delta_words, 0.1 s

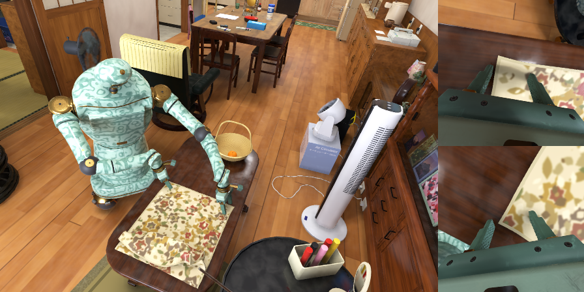R -191 1110 1045, 36 93 10, 35 -4 -94, 70. L 140 1112 894, 23 96 -14, -43 -3 -90, 70. Camera 1598, 5 62 78, 100 -9 0

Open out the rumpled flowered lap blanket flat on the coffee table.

R down 8 tipaway 0 L down 8 tipaway 0
